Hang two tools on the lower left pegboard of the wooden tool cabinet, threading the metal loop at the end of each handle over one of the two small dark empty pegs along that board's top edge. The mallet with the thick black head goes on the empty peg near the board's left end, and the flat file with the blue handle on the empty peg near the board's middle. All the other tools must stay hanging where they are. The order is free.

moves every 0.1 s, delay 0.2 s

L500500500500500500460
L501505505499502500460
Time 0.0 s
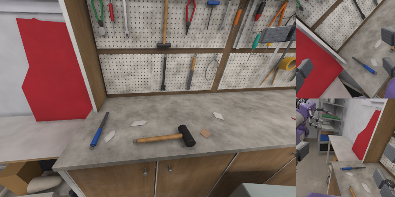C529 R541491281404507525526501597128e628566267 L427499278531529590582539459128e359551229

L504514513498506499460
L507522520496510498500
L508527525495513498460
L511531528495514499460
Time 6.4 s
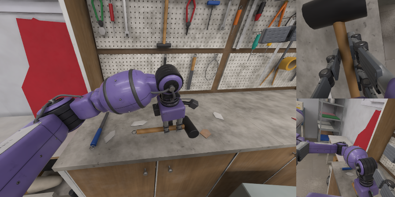C529 R541491281404507525525501597128e628566267 L526579332520595522510521403021e434548312

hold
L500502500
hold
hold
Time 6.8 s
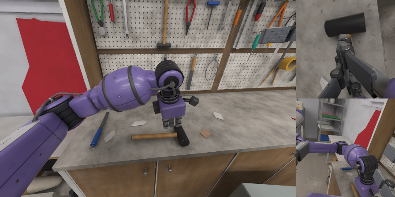C529 R541491281404507525526501597128e628566267 L526579332520595523510521403000e434548312

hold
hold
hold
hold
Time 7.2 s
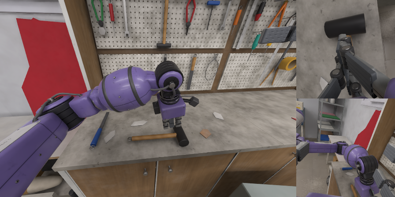C529 R541491281404507525526501597128e628566267 L526579332520595522510521403000e434548312

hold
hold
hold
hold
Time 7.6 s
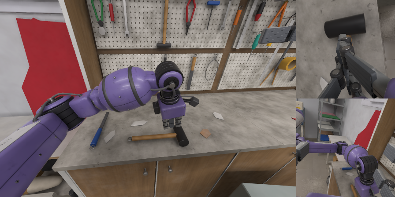C529 R541491281404507525526501597128e628566267 L526579332520595522510521403000e434548312

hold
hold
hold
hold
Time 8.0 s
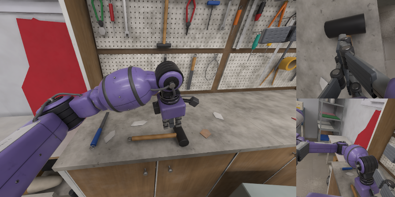C529 R541491281404507525526501597128e628566267 L526579332520595522510521403000e434548312

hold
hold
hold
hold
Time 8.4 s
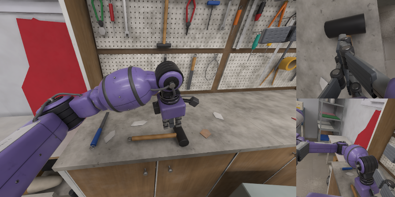C529 R541491281404507525526501597128e628566267 L526579332520595522510521403000e434548312

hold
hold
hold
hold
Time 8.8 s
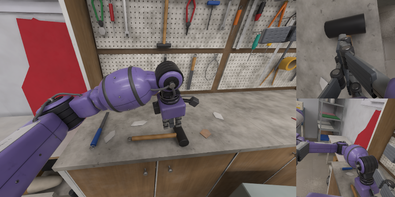C529 R541491281404507525526501597128e628566267 L526579332520595522510521403000e434548312

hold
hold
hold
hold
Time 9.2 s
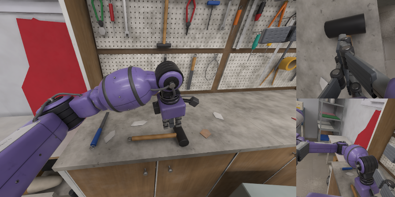C529 R541491281404507525526501597128e628566267 L526579332520595522510521403000e434548312

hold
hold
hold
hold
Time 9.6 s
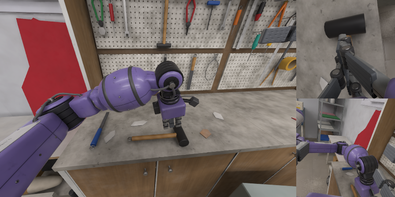C529 R541491281404507525526501597128e628566267 L526579332520595522510521403000e434548312

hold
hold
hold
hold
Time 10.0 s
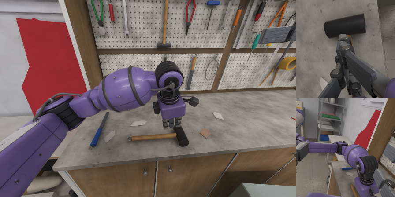C529 R541491281404507525526501597128e628566267 L526579332520595522510521403000e434548312

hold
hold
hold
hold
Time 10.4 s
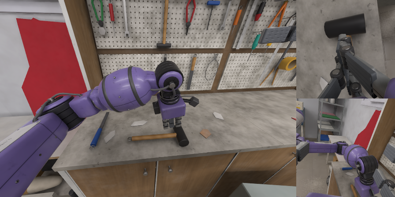C529 R541491281404507525526501597128e628566267 L526579332520595522510521403000e434548312

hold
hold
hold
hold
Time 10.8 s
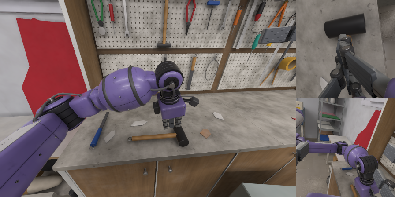C529 R541491281404507525526501597128e628566267 L526579332520595522510521403000e434548312

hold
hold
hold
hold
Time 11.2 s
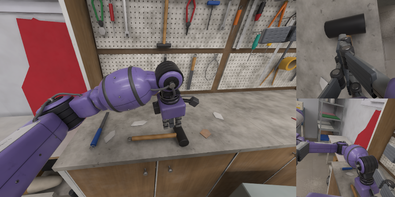C529 R541491281404507525526501597128e628566267 L526579332520595522510521403000e434548312

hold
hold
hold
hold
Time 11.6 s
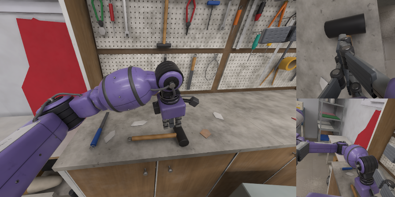C529 R541491281404507525526501597128e628566267 L526579332520595522510521403000e434548312

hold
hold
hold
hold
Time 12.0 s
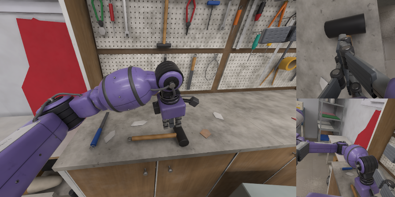C529 R541491281404507525526501597128e628566267 L526579332520595522510521403000e434548312

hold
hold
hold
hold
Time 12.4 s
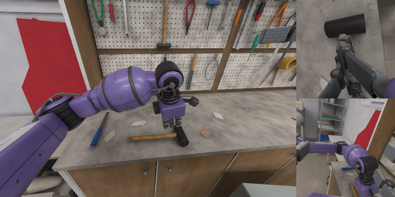C529 R541491281404507525526501597128e628566267 L526579332520595522510521403000e434548312

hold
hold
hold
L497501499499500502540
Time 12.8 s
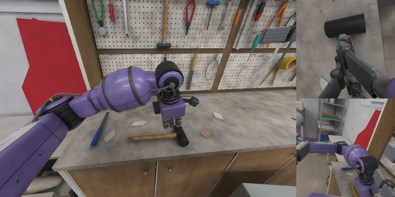C529 R541491281404507525526501597128e628566267 L526579332520595522510521403000e434548312

L493502498499501504540
L492502498499501505540
L492502497498501506540e500488501
L493502497498501506540e500484501
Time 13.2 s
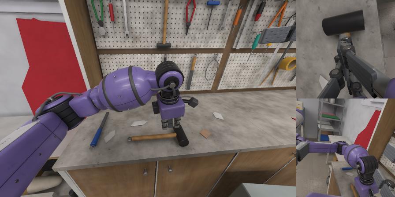C529 R541491281404507525526501597128e628566267 L523580331514597521508520402015e434547312

L494501499499501504536e499486500
L496500499500500502500
hold
hold
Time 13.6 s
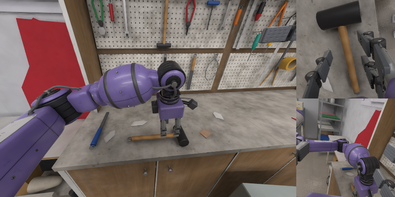C529 R541491281404507525526501597128e628566267 L521580330510598520506519402060e434541312

hold
L501510503
L502519505500500500478
L502525505
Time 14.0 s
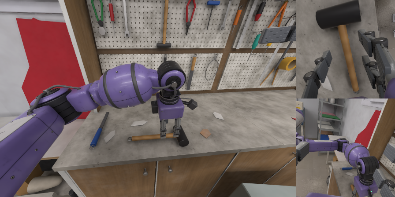C529 R541491281404507525526501597128e628566268 L521583331509598519506519402060e434542312

L502526505
L502524505
L502520504
L502515503
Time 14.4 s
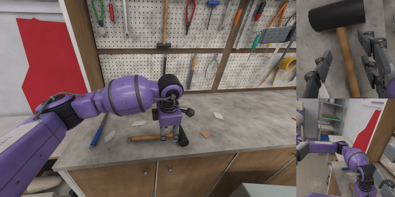C529 R541491281404507525526501597128e628566267 L522593333509598520506519402045e434548312

L501511502
L501505501
L500502500
hold
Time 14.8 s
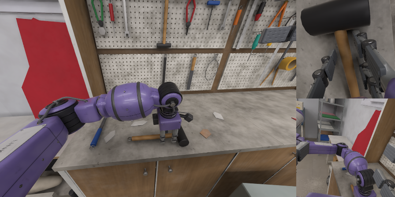C529 R541491281404507525526500597128e628566268 L522597334509598520506519402038e434551312

hold
L500502501500500500490
hold
hold
